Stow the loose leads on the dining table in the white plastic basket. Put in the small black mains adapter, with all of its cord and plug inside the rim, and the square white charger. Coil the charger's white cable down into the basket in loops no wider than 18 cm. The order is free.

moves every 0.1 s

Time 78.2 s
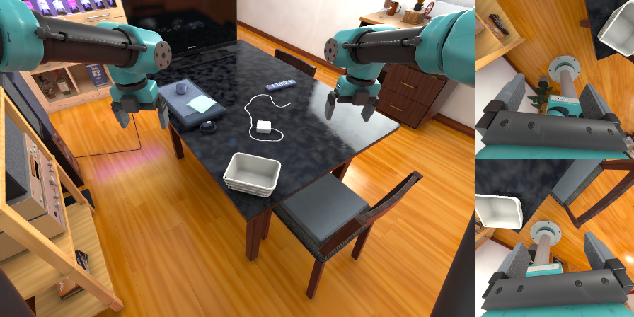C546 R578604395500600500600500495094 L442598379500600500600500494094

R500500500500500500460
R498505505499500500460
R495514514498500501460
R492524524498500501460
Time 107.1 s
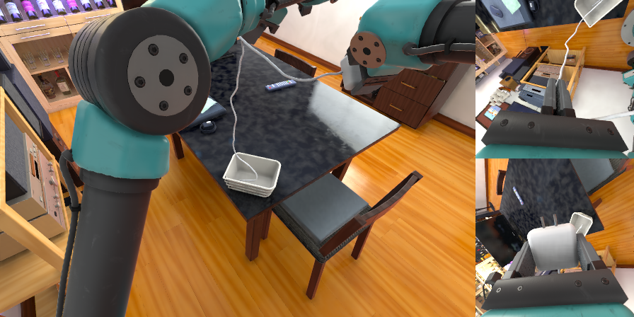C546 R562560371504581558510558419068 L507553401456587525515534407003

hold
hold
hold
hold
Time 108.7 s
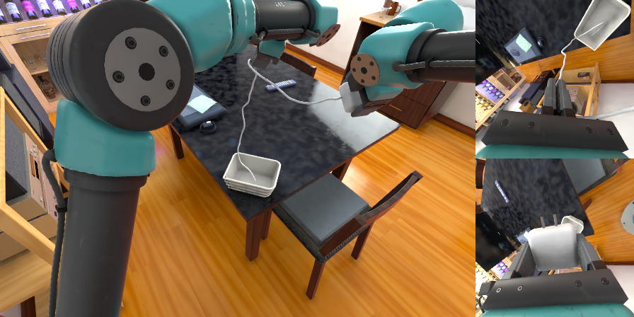C546 R568577375498587550516549415068 L516572408475588540490539408003

R495514505496497500500 L492515503499489500500
R492513502497497500500 L489514499498486500500
R490513499497497500500 L487514495496482500500
R490512497496497499500 L486514492494480500500
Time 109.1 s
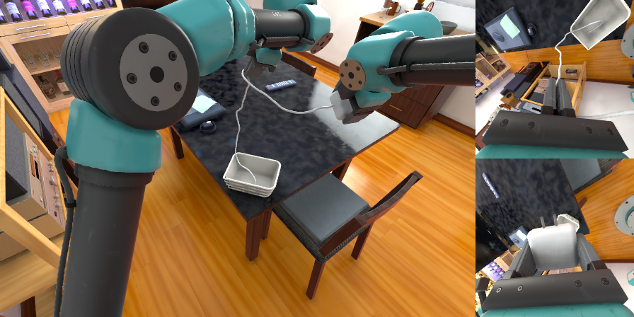C546 R564584375496589545520545413068 L511578407467590529513535407003

R492512495496497499500 L488514490492478500500
R494512493496496499500 L489514487492476500500
R497514490495496499500 L493516483491474499500
R500515488495496498500 L497515480491472499500
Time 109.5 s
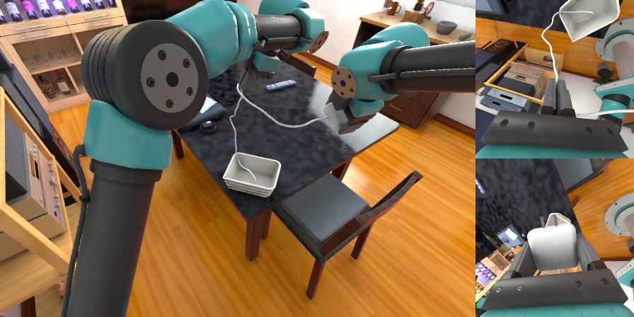C546 R562589372495592538526538411068 L507585401462592504547523415003

R506516486494496498500 L503517478491471499500
R510516485494497498500 L508518477491471498500
R514517485494497497500 L513520477491469497500
R517517486494496497500 L516520479491469497500
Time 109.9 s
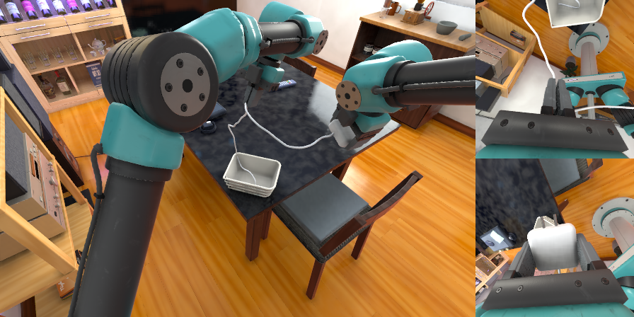C546 R567597365497595530532529410068 L511593391469592476581512442003

R521518488494496498500 L520520482492469497500
R522517491495496498500 L522520485494468497500
R522516496495496497500 L523519490495469497500
R521514500495496497500 L522516495496472496500
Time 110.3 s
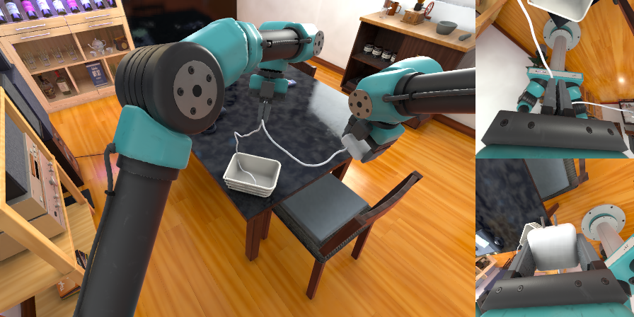C546 R576604362499598522539521410068 L520601385489590457599504484003

R518511504496497498500 L518514500497477497500
R513507505498498499500 L513510502499482498500
R507503503 L507505502500490498500
L503501501500497499500
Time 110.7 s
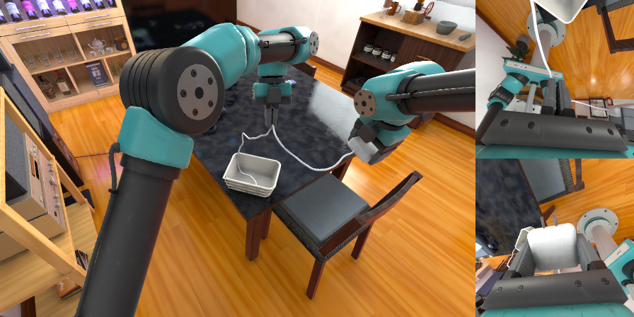C546 R581607364499598519541518411068 L525605386502589455600501506003

L500500500
hold
hold
hold
hold
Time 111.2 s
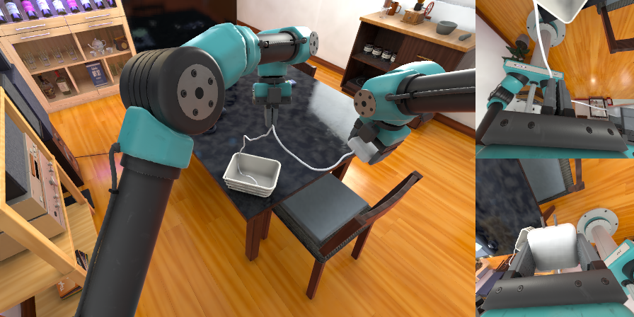C546 R581607364499598519541518411068 L525605386502589455600501505003

R506494497501500500500 L506496499508497499500
R511489494503500500500 L512492498516493498500
R513488491503500500500 L515491496518489497500
R512491491502500500500 L513495496517486496500
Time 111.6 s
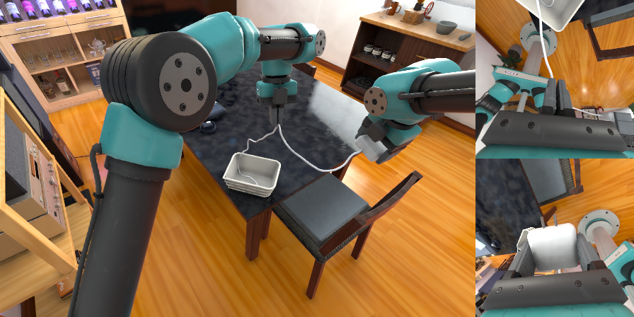C546 R585604361499598522542520411068 L529603385508596472599497515003

R511494490501499500500 L512497495514482496500
R509497490501499500500 L511500495511478497500
R508501492500499500500 L510505497508475498500
R508503494499499501500 L509507498506473497500
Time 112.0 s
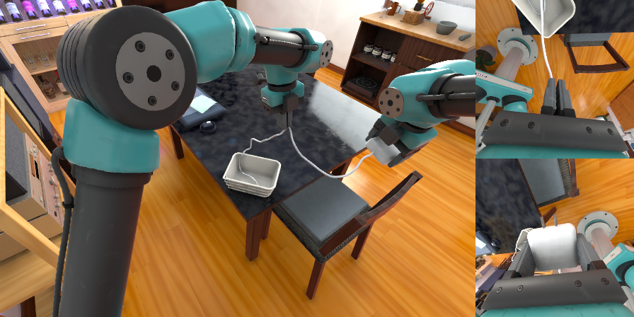C546 R589603357499597523543522412068 L534603383517598493589488544003

R508506498499498501500 L509510500503471497500
R508508501499498501500 L510512502501469498500
R510511504498498501500 L511515506498468498500
R511512507497498502500 L512516509496467498500
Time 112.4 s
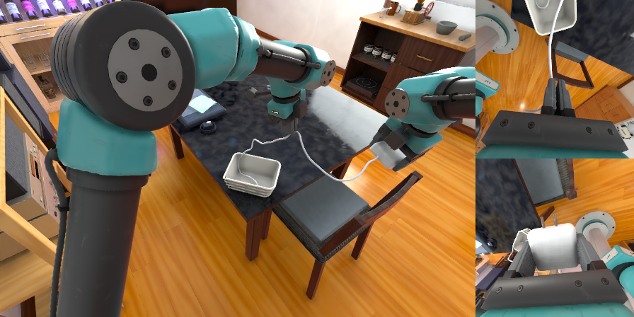C546 R593606358496598521545521413068 L538608384522598503560484578003

R510514512497498502500 L511519513495467497500
R510514514498497501500 L511520515495468496500
R510515516498497502500 L511521516495470494500
R509516518497497502500 L512522517495471492500
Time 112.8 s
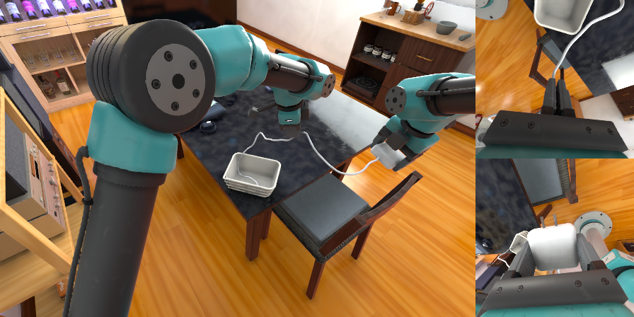C546 R597613363492598517548519414068 L543617390525597507516489598003

R507517520497497502500 L509523519495473491500
R505517520498497502500 L507522520496475490500
R503517521499497502500 L505524521498478489500
R500516520499497502500 L503523519501483489500
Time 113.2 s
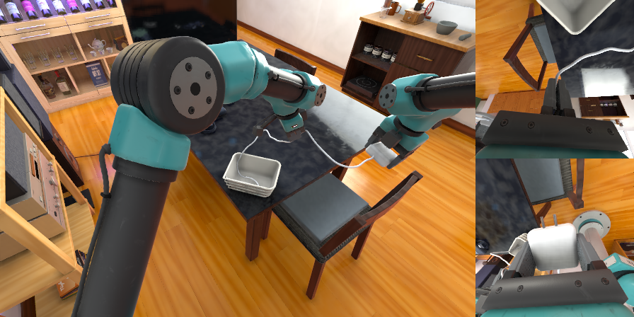C546 R600620372489598513551517416068 L547627399536593512477496597003

R497516520499497501500 L499523518502487489500
R495515517499497501500 L497520516502490490500
R494512513499498501500 L495517512502493492500
R495508510 L496513508502496494500
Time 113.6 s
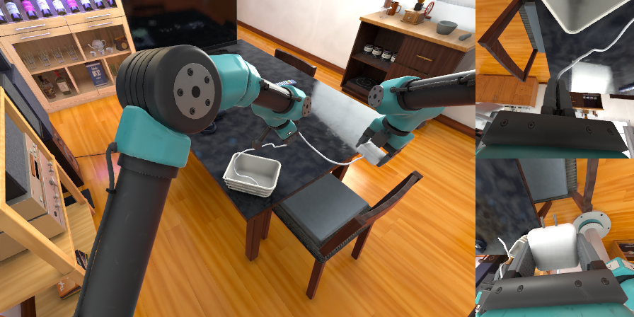C546 R598627380486598511554517418068 L546636405546586521461498592003

R497504505500499500500 L497506505
R499501501 L499502501
hold
hold
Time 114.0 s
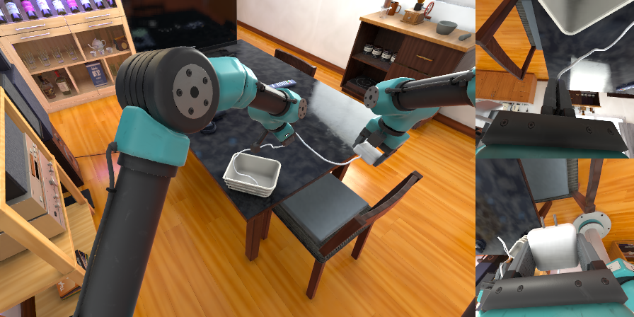C546 R597628381486598511555517418068 L545637407548585523460498592003

hold
R503496491504494502500 L507493493503512503500
R506492482509489505500 L514486486506524506500
R508488477511486507500 L518479481507530505500
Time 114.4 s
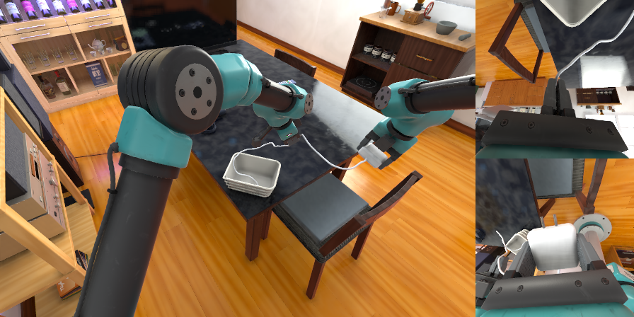C546 R599626376480596517562526426068 L549633403548586517482491598003

R507488476510486507500 L518477480506531501500
R507486476509487507500 L519473478506532498500
R507485477508488508500 L518473478505531497500
R507483478506489507500 L516472478504530497500
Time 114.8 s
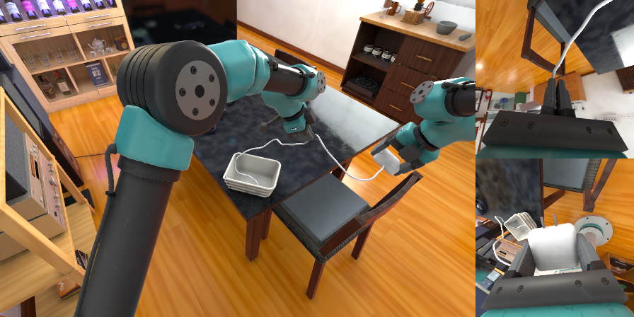C546 R602620366465591525571542444068 L557622393554584500528482594003

R506482478504491506500 L513471478504529498500
R506481478503493505500 L510470478505528499500
R506480478502494504500 L508470477507528501500
R504479478501495503500 L506470476509528502500
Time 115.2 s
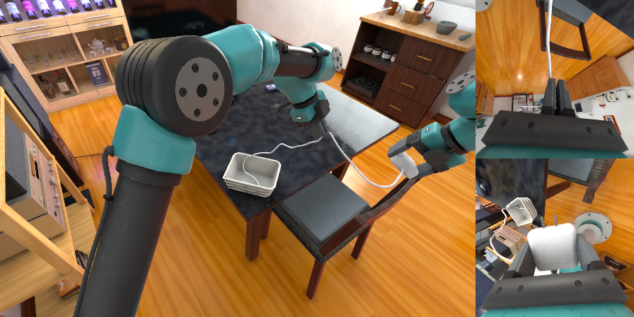C546 R604611356457587525573550453068 L561609383551585486565474572003

R503479478501496502500 L504470476510528502500
R502480480 L501472477510526502500
R500481483500499501500 L497472478510525502500
R497481485 L494473480509524502500
